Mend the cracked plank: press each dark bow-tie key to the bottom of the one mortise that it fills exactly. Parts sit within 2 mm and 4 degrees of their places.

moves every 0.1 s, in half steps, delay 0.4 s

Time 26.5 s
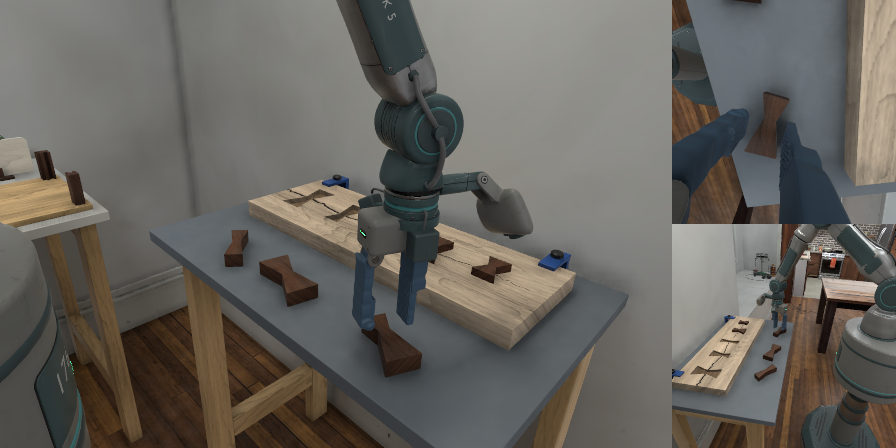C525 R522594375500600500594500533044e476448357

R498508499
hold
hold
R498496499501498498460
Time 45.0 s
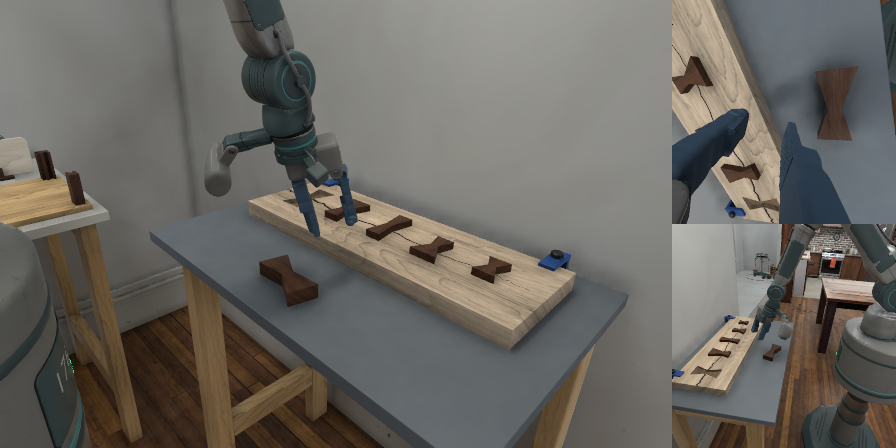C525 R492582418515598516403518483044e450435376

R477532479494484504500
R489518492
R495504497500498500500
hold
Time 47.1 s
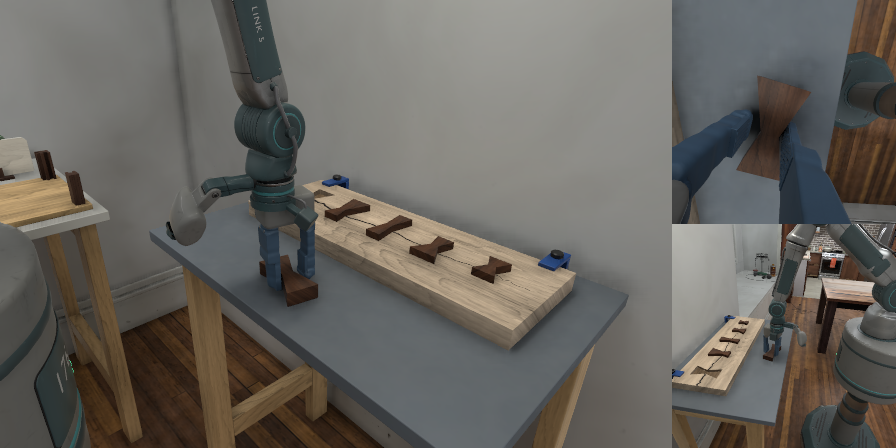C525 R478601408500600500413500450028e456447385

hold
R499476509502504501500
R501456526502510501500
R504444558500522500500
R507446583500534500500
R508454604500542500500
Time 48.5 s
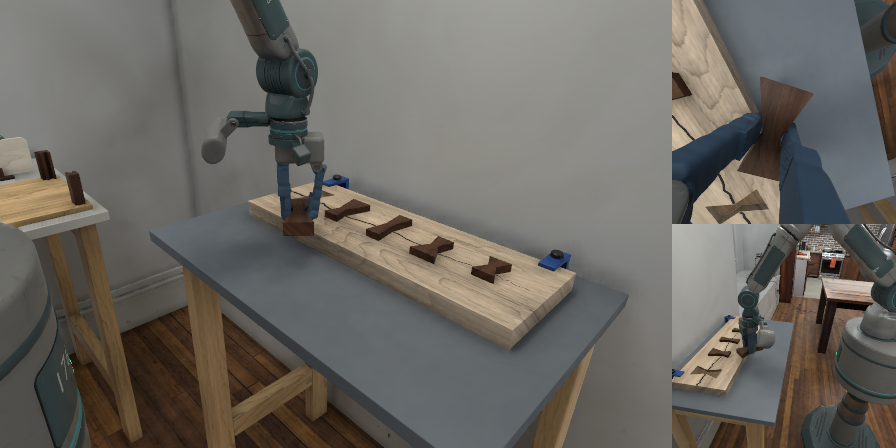C525 R482585446499600499400499502028e446450396

R509500610504554499500
R510506602504550500500
R510512588503544501500
R506518561503530500500
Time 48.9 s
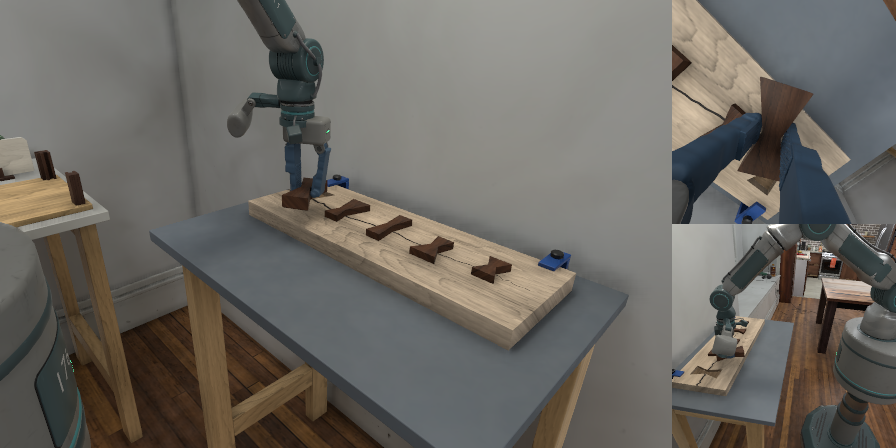C525 R484583470500600499408500540028e445463406

R502520536503518497500
R501512516503508497500
R500502503
hold
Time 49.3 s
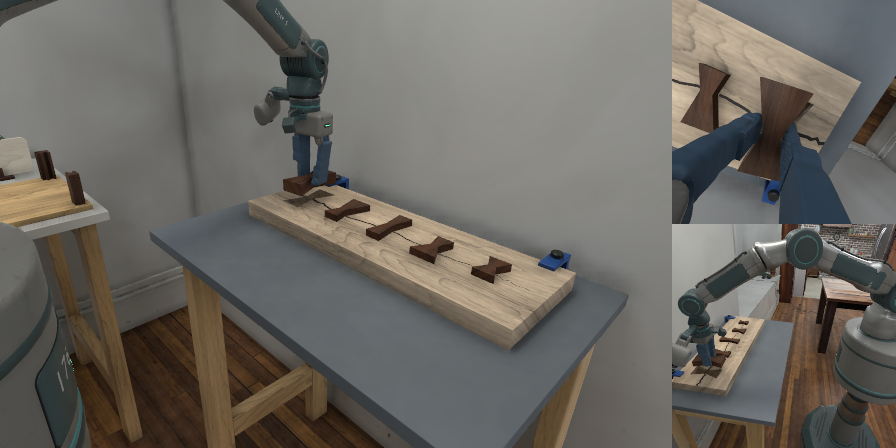C525 R486585491499600499427500568028e446483415

hold
R496502490
R493510485
R491512486
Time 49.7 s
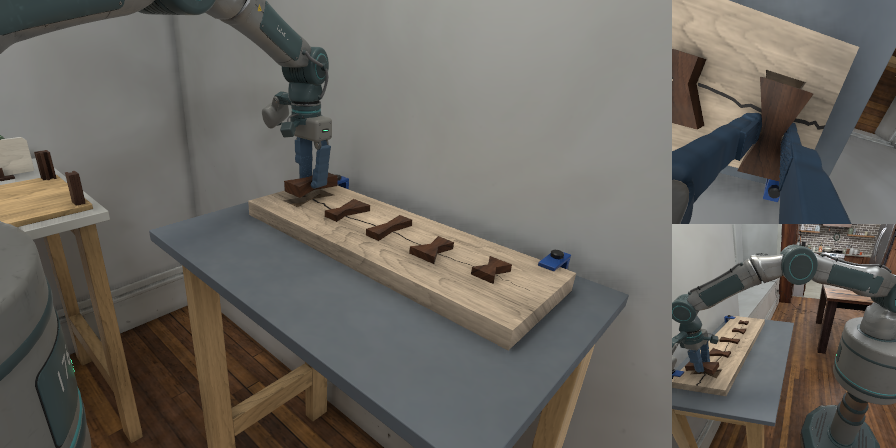C525 R486588495500600500431500572028e445486416

R494510489
R497506494
R498506496
R498506496
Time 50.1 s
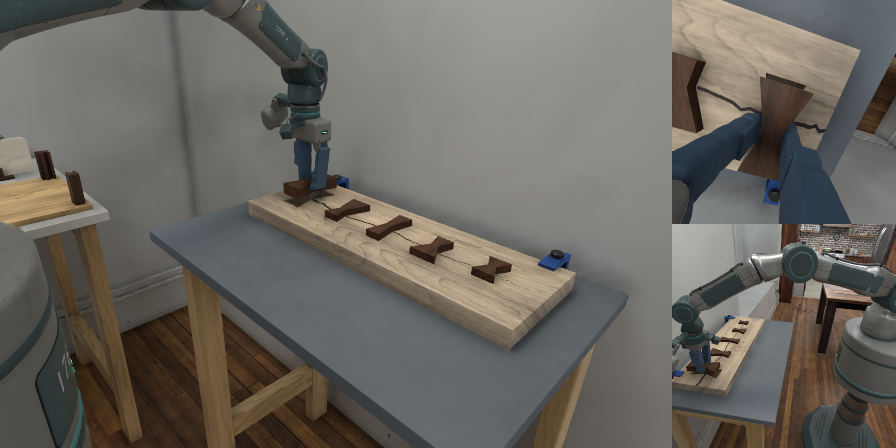C525 R485590493500600500431500572028e445485416

R498506496
R500504497
R499504499
hold
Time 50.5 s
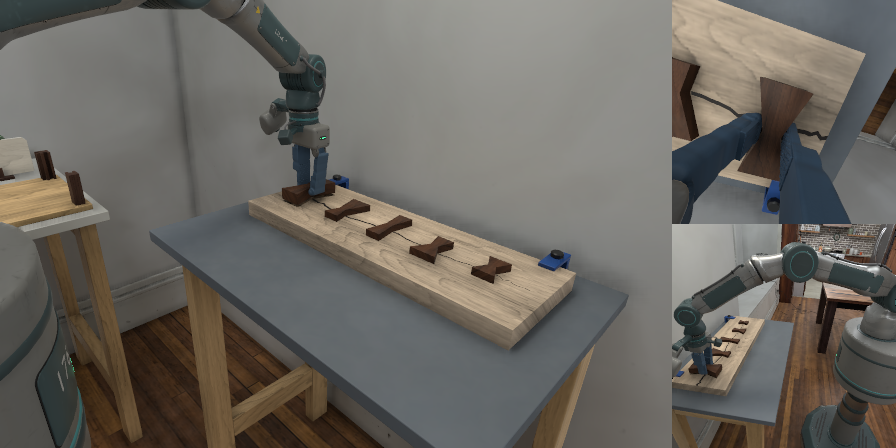C525 R485592492500600500431500572028e445486416

R497498497
hold
hold
R500498497500498500516
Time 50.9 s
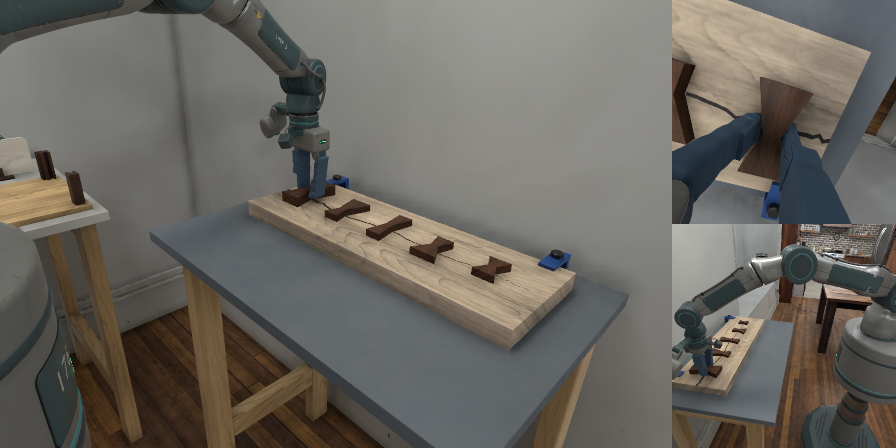C525 R485594492500600500431500572028e445487416

hold
hold
hold
R497490497503500500500
R496474501506500497500
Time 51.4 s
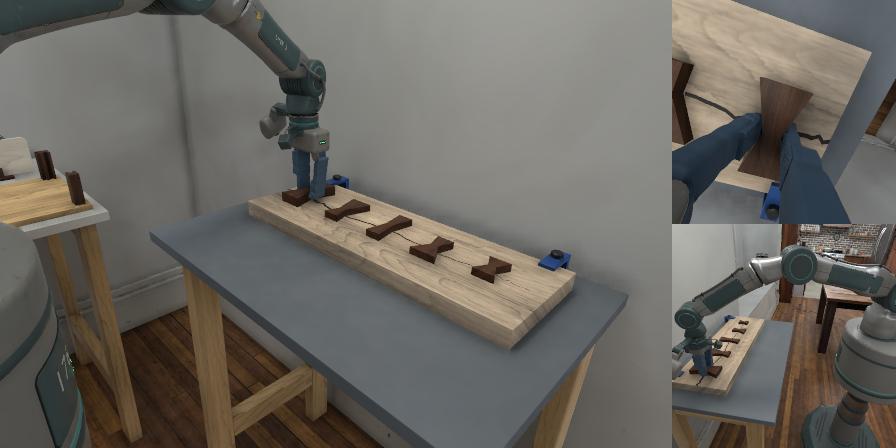C525 R485594493500600500430500572039e446487416

R499462501515500493500
R504460499527500487500
R514468491535500481500
R524478489540500477500
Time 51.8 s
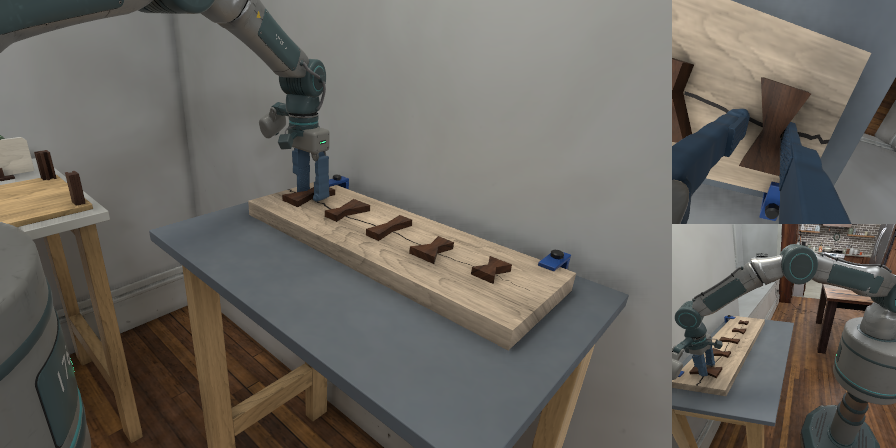C525 R485592493501600502430499572044e445484415

R525492490543500477500
R521500491542502476500
R511506493537502476500
R504508495532500481500
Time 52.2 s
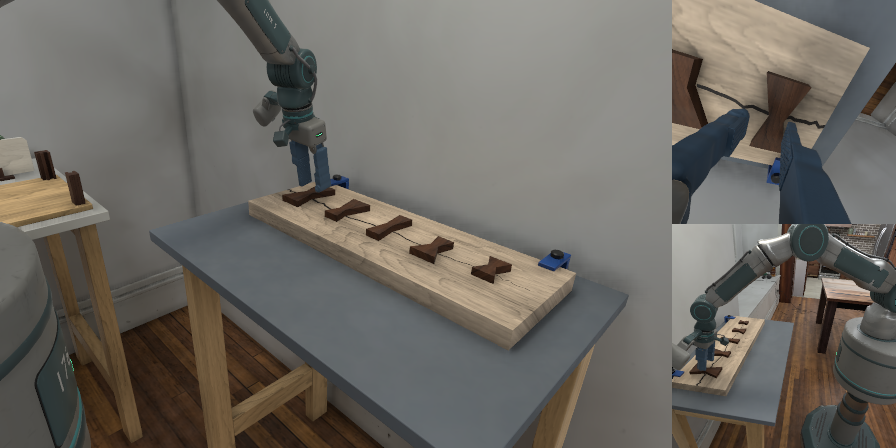C525 R487586492513596525429491570044e443466409

R500510497521500488500
R501512498
R501512498
hold
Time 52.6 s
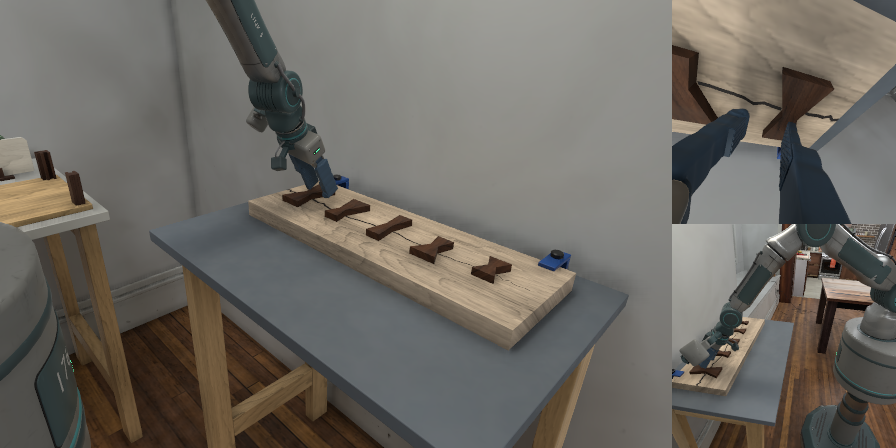C525 R490588491527583549428484568044e443461406

hold
R493498484
R485480470497500501500
R473456451496500502500
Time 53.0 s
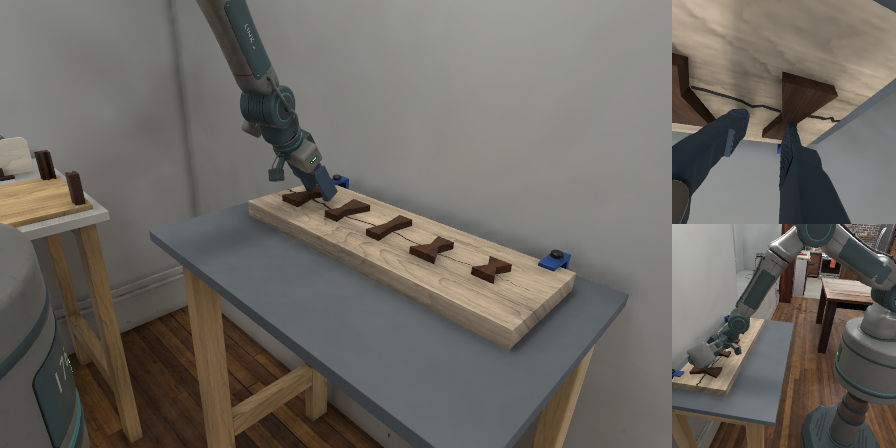C525 R490588491529580552428483567044e443462406

R467430442496500502500
R465424436496500502500
R465426436496500502500
R466432441496500502500
R471438446496500502500
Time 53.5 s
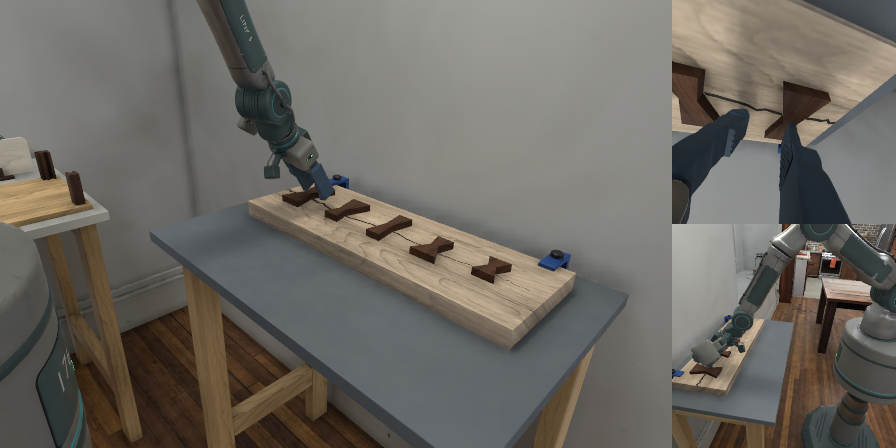C525 R487583484529581551428483567044e440451401

R476452459496500502500
R484466470496500502500
R491482485
R497492493
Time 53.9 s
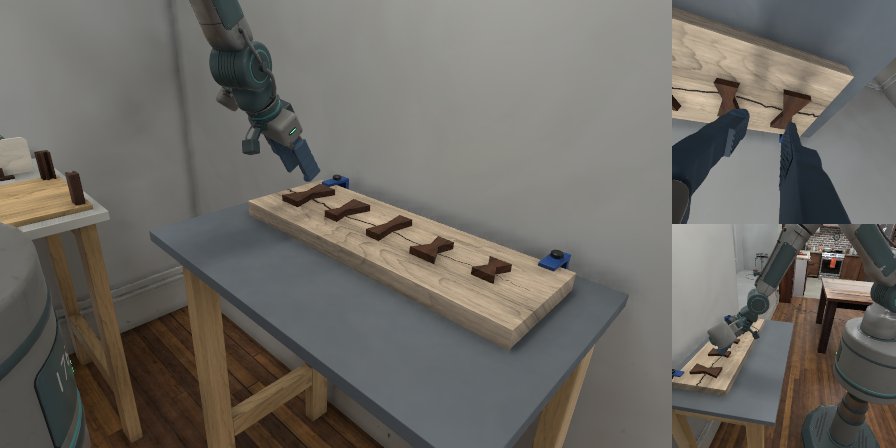C525 R480569472528582550428484567044e434436390

hold
hold
hold
hold
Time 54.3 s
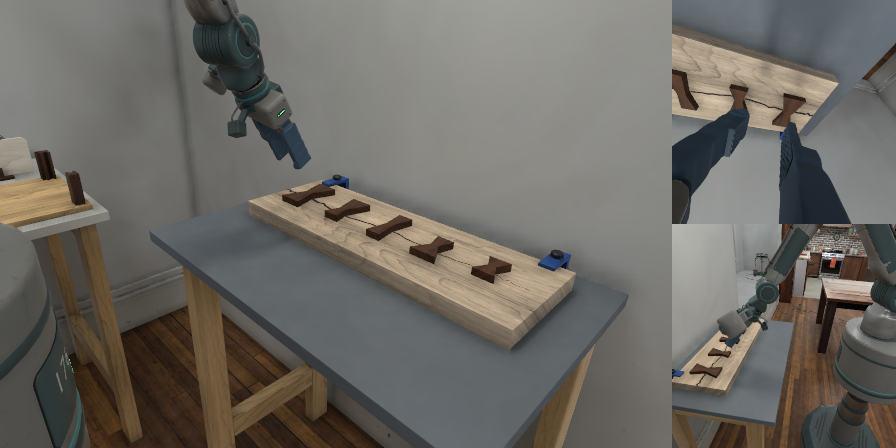C525 R477563467527584548428484568044e432432386

hold
hold
hold
hold
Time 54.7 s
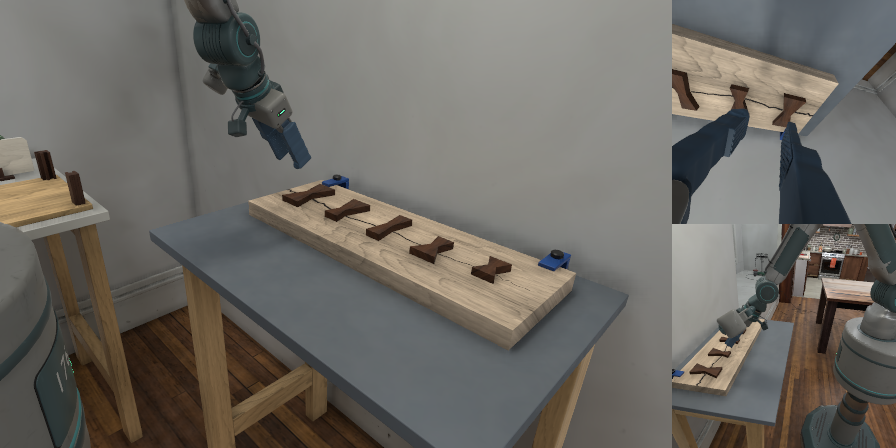C525 R477563467527584548428484568044e432432386

hold
hold
hold
hold
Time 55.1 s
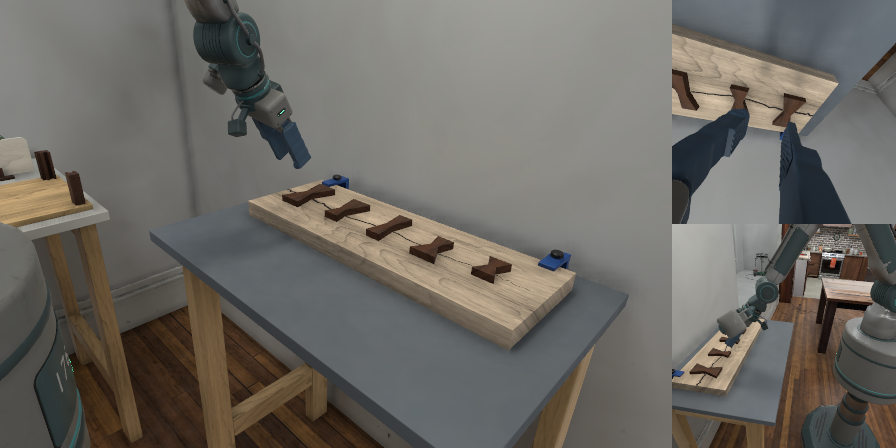C525 R477563467527584548428484568044e432432386

hold
hold
hold
hold
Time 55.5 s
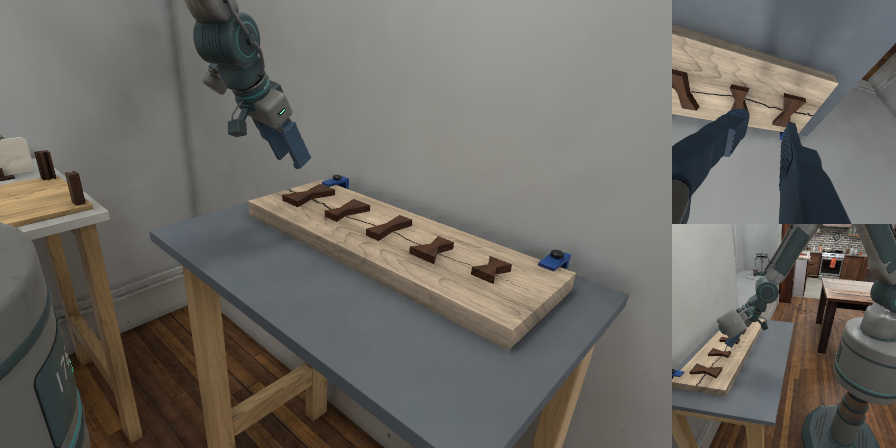C525 R477563467527584548428484568044e432432386

done
